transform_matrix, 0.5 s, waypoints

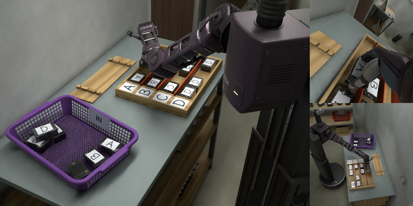R 196 -679 84, 20 0 -98, -66 -74 -14, 78, tips 14 -7 104, 18 84 106, 4 83 105, -10 83 102, -23 81 89. Base. Camera 516 708 924, -20 -77 -61, -97 25 1
matrix: 0.726 -0.657 0.204 0.196 -0.671 -0.741 0.003 -0.679 0.149 -0.140 -0.979 0.084; gripper: 0.078; thumb: 0.014 -0.007 0.104; index: 0.018 0.084 0.106; middle: 0.004 0.083 0.105; ring: -0.010 0.083 0.102; little: -0.023 0.081 0.089
base: 0.000 0.000 0.000

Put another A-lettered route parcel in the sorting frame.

matrix: 0.720 -0.663 0.204 0.195 -0.678 -0.735 0.003 -0.676 0.148 -0.140 -0.979 0.051; gripper: 0.063; thumb: 0.014 0.010 0.106; index: 0.017 0.079 0.108; middle: 0.003 0.077 0.106; ring: -0.011 0.079 0.103
